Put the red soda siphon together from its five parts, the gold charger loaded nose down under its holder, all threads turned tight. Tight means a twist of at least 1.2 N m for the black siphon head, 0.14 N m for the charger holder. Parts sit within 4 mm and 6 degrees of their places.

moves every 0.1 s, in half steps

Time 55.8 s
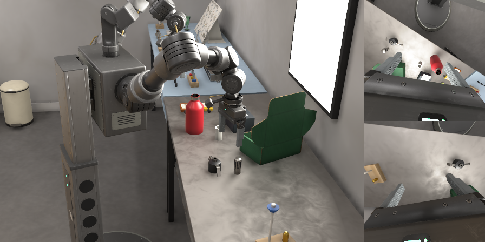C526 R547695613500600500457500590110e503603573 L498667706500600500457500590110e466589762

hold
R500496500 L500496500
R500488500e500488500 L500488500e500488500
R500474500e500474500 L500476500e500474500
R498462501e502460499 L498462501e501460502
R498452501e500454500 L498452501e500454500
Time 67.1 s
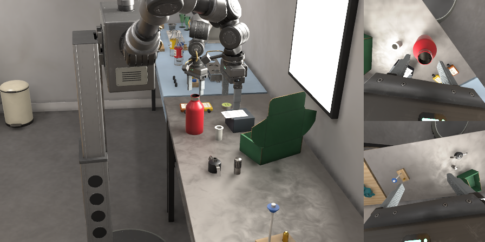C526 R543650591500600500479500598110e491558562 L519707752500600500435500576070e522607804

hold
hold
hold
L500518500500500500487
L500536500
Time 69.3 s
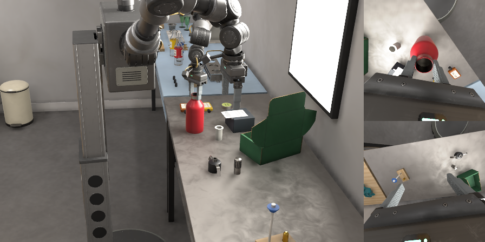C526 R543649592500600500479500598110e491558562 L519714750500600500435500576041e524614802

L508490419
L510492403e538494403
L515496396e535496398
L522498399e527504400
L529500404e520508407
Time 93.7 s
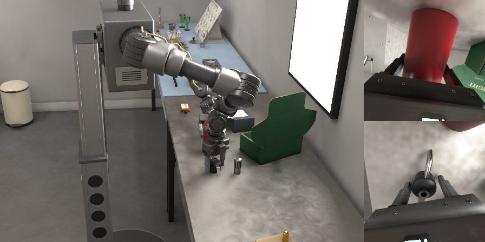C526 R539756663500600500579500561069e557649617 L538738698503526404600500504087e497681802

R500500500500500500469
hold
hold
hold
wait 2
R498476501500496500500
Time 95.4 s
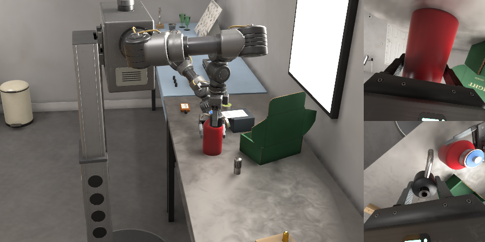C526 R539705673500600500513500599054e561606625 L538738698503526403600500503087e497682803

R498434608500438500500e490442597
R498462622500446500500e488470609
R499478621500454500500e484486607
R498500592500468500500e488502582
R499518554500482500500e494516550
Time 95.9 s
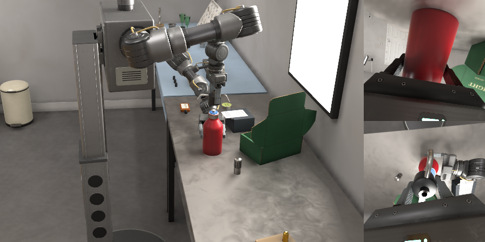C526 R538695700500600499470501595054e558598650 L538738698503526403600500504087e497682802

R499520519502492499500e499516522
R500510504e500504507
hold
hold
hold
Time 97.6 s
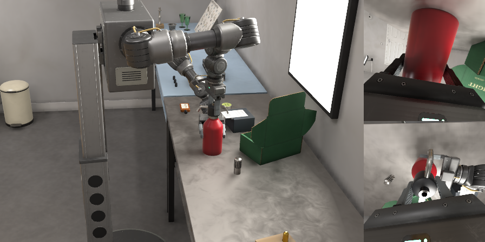C526 R538710703500600500466500594054e559610655 L538738698504526404600500504087e497681802

R500506500
R500508500500518500500
R500502500500550500500
R500498500500582500500
R502500499501600502500
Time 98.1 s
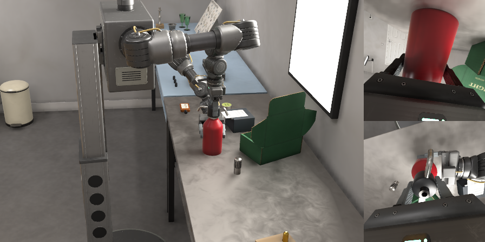C526 R538711703500600500495500600054e559612654 L538738698503526404600500503087e497681802

R502500499500608500500
R499502498500610500500
R499502498500610500500
R499502498500610500500
R499502498500608500500
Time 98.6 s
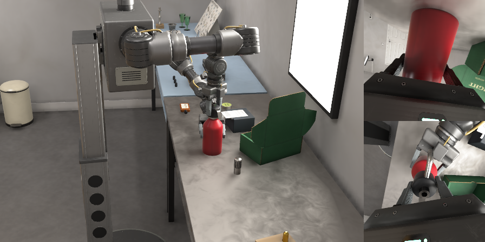C526 R538711703500600500576500565054e560617652 L538738698503526404600500503087e497681802

R499502498500610500500
R499502498500610500500
R499500498500610500500
R499502498500610500500
R499502498500610500500
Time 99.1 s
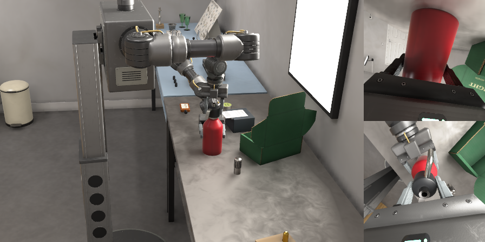C526 R538711703500600500597500477054e560622651 L538738698503526403600500503087e497681802

R499502498500608500500
R499500498500610500500
R500500500500610500500
R498502501500610500500
R498502501500610500500
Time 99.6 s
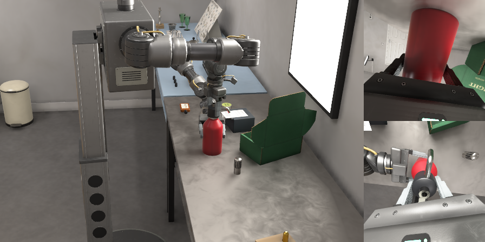C526 R538711703500600500539500408054e560626650 L538738698503526403600500503087e497681802

R498502501500608500500
R500500500500608500500
R498500501500610500500
R498502501500608500500
R498502501500608500500
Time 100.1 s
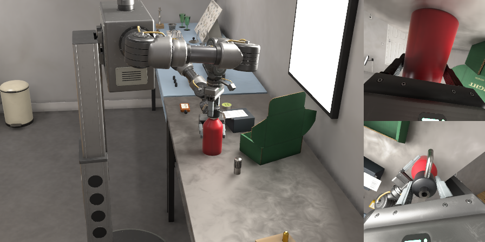C526 R538712703500600500450500413054e560630649 L538738698503526403600500503087e497681802

R500502500500610500500
R500500500500612500500
R500500500500610500500
R500502500500610500500
R500502500498608501500 L500500500
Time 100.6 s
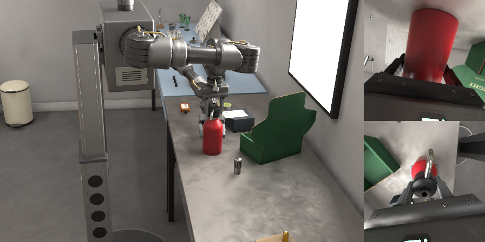C526 R538712703500600501401500489054e560631649 L538738698503526403600500503087e497681802

R500500500498608501500
R500500500498608501500
R500502500498602501500
R500502500500592500500
R500502500500562500500
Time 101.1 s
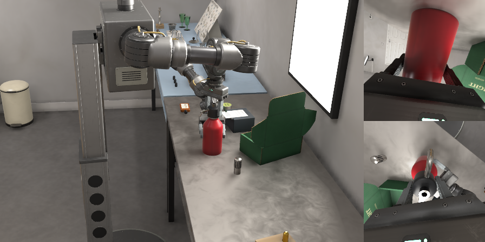C526 R538712703500600500428500569054e560631649 L538738698503526403600500503087e497681802

hold
hold
hold
R500500500
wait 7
R500500500500500500513
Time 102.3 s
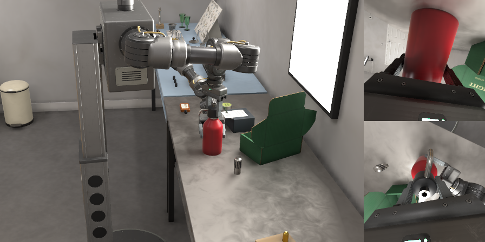C526 R538712703500600500436500577054e560631649 L538738698503526404600500503087e497681802

hold
hold
hold
R500496500500496500500
R500474500500468500500e504440507
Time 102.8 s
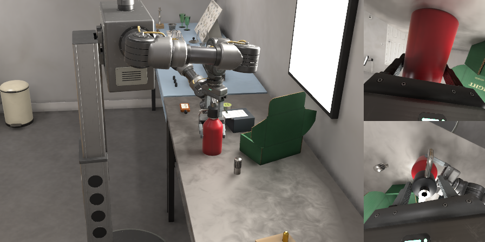C526 R538711703500600500434500575067e560631649 L538738698503526404600500503087e497681803

R500454500500432500500e503384512
R499448498500400500500e493358520
R497460499498384501500e490394515
R499476498498376501500e492438510
R500492500499374503500e497474502
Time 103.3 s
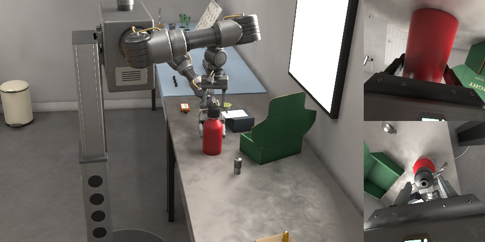C526 R538702703500600500400500495067e559606653 L538738698503526404600500503087e497681802

R502500499500372500500e496482505
R500500500500370500500
R498500501500372500500
R500500500500372500500
R502500499500370500500
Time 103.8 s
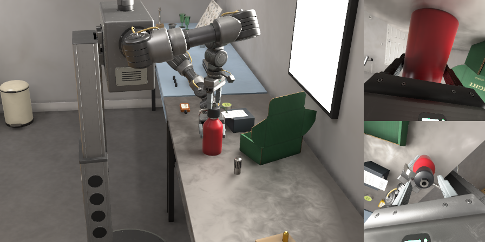C526 R538702703500600500460500408067e558603654 L538738698503526404600500503087e497682803

R502498499500370500500
R500500500500372500500
R498500501500370500500
R500500500500370500500
R500500500500372500500e493480509
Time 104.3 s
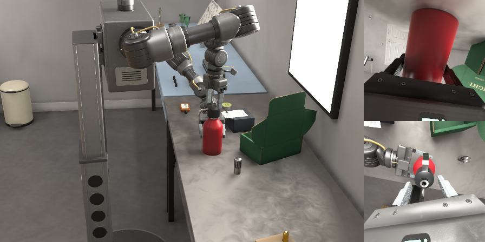C526 R538702703500600500565500424067e557600655 L538738698503526404600500503087e497682803

R500500500501372502500
R500500500500372500500
R500498500500370500500e494482506
R499500498500372500500
R499500498500370500500e492478507
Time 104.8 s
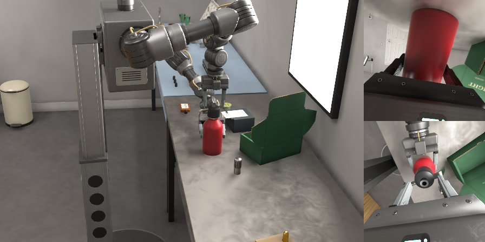C526 R538702703500600500597500523067e556595657 L538738698503526404600500503087e496681803

R500500500500370500500
R500506500500370500500
R500514500500372500500e494492513
R500528500500372500500e493502520
R500538500500372500500e495512524
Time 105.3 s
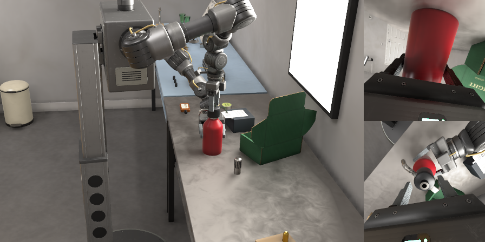C526 R538706703500600500523500597067e554592661 L538738698503526404600500503087e496681803

R500542500498382501500e499520522
R500536500500402500472e498516520
R500522500500440500500
hold
R500500500500496500500
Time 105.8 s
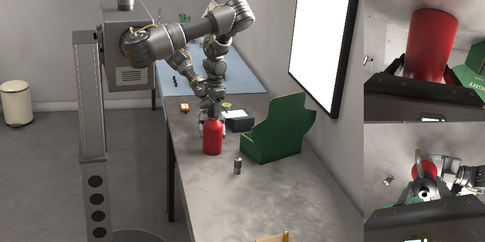C526 R538712703500600500466500594054e553596665 L538738698504526404600500504087e496681803

hold
hold
R499500498500506500500
R500500500500536500500
R500500500500572500500
R500500500500604500500
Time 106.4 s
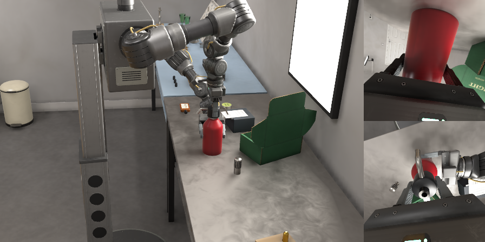C526 R538712703500600500497500600054e554597664 L538738698503526404600500503087e497681802

R500500500500620500500
R500500500500628500500e510520485
R500500500500628500500
R500500500500630500500
R500500500500630500500e507518489
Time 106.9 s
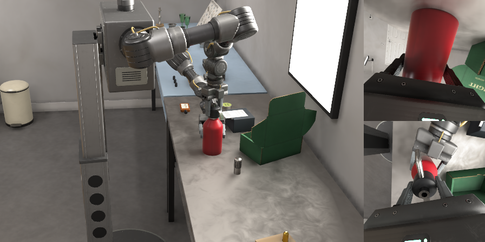C526 R538712703500600500581500559054e556602660 L538738698503526404600500503087e497681803

R500500500500630500500
R499500498500628500500
R499500498500630500500
R500500500500632500500e506520490
R500500500500628500500
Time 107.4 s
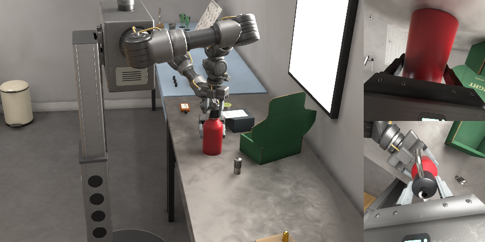C526 R538712703500600500583500444054e558608657 L538738698503526404600500503087e497681803

R500500500500628500500
R500500500500630500500
R500500500500630500500e503522494
R499500498500630500500
R499500498500630500500
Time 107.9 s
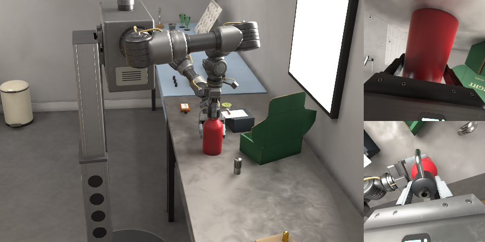C526 R538712703500600500488500401054e559613654 L538738698503526404600500503087e497681802

R500500500500630500500e501520495
R500500500500632500500
R500500500500628500500
R499500498500628500500e502518492
R499500498500630500500e498494504
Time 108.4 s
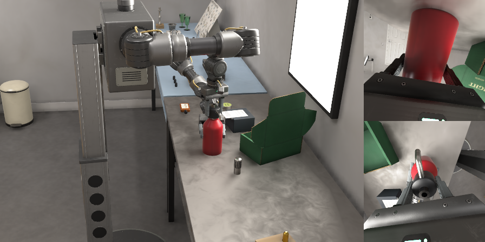C526 R538713703500600500406500466054e560618652 L538738698503526404600500503087e497682803

R500500500500630500500
R500500500500630500500e500502500 Le497498499
R500500500500628500500
R499500498500616500500
R499500498500600500500
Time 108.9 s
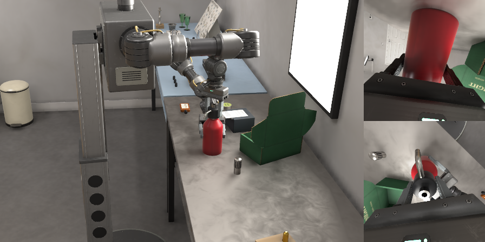C526 R538713703500600500424500564054e560620652 L538738698503526404600500503087e497681802

R499500498500562500500
hold
hold
hold
R500500500500500500512
hold
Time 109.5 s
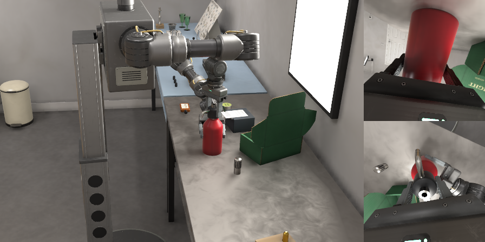C526 R538713703500600500437500577054e560621651 L538738698503526404600500503087e497681802

hold
hold
hold
hold
R498492501500482500500e500466507
R500478500500450500500e495444512
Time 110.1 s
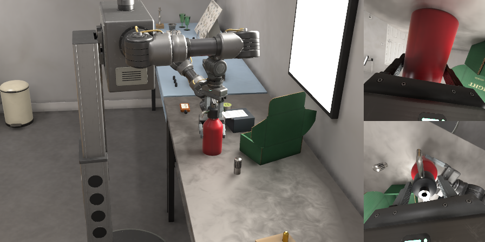C526 R538712703500600500431500572066e560620652 L538738698503526404600500503087e496681803

R500462500500416500500e495436508
R499452498500394500500e494440501
R500456500500384500500e494446501
R500472500500378500500e496460500
R500488500498376501500e496476505
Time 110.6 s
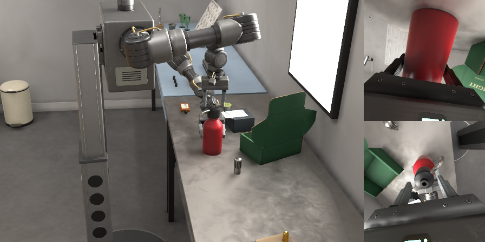C526 R538703703500600500400500498066e559606653 L538738698503526404600500503087e497681803

R500496500500378500500e496482505
R500500500500378500500e498494504
R499500498500376500500
R500508500500388500500
R500520500500410500500
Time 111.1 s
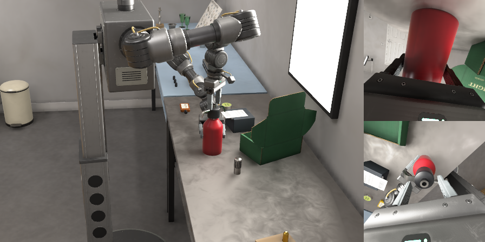C526 R538704703500600500457500410066e558603654 L538738698503526404600500503087e496681803

R500538500500438500500
R500552500500468500500
R499548498500492500472
R499526498
hold
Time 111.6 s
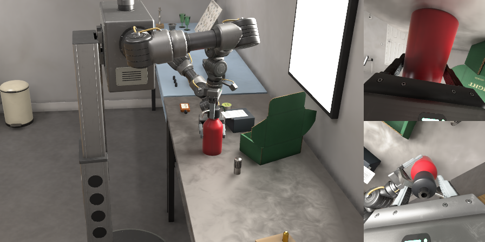C526 R538713703500600500476500403059e559611656 L538738698503526404600500503087e496681803

hold
hold
hold
R500500500500516500500
R500500500500548500500e500502500
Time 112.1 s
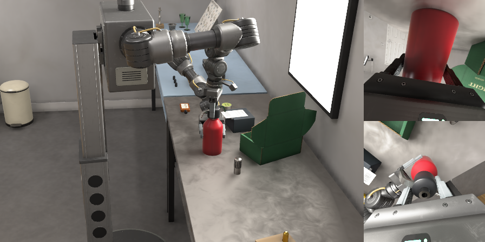C526 R538713703500600500470500405053e559611656 L538738698503526403600500503087e497681802

R500500500500574500500
R500500500500584500500
R500500500500566500500
R500500500500536500500
hold
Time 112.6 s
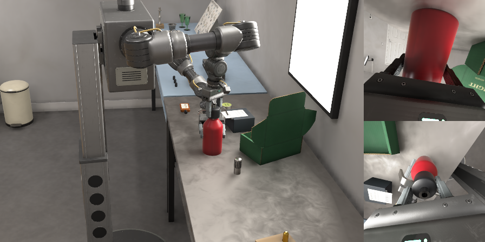C526 R538713703500600500428500431053e559613655 L538738698503526404600500503087e497681802

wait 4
R499500498
hold
hold
R499502498500504500500
R499508498500510500500
R499514498500516500500
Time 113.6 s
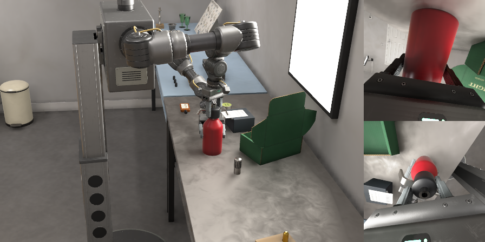C526 R538713703500600500427500432053e559613654 L538738698503526404600500503087e497681802

R499520498500518500500
R499524498500518500500
R499526498500518500500
R499528498500518500500
R499528498498520501500
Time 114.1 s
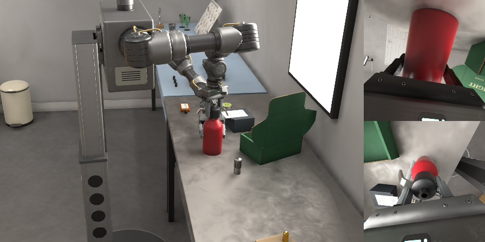C526 R538713703501600500418501443054e560615654 L538738698503526404600500503087e497681802

R499526498498520501500
R499524498500520500500
R499524498501520502500
R499526498501520502500
R501526497500520500500
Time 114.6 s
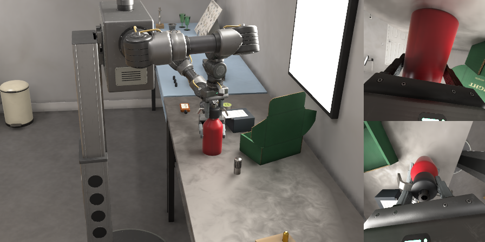C526 R538715703500600500411500455054e560617654 L538738698503526404600500503086e497681802

R501526497500520500500
R502526499500522500500
R502526499498522501500
R502528499500522500500
R502528499500522500500
